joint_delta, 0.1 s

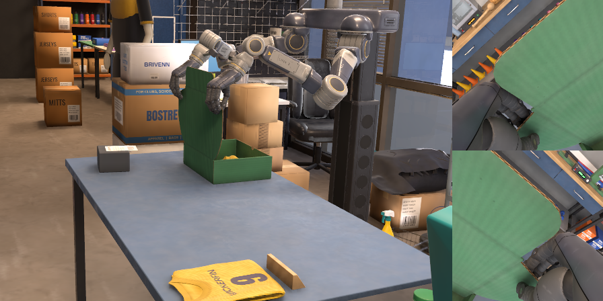R joints 19 77 -70 72 43 -79 49, 646 -78 1064, 0 0 -100, 100 -2 0, 2, tips 15 39 123, 21 55 125, 4 56 125, -13 58 121, -27 60 109. L joints 35 66 -50 73 40 -81 17, 651 259 1065, 0 0 -100, -100 2 0, 5, tips 15 -37 124, 21 -56 125, 4 -58 125, -12 -58 122, -27 -60 109. Torso joints 646. Base. Camera 1442 1994 1385, -42 -88 -23, -91 42 3

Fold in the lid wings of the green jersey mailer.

R500500500500500500500505t500496501i500503500m500501500r500501500l500500500 L500500500500500500500495t500497499i500501500m500501500r500500500l500500500 B500500500
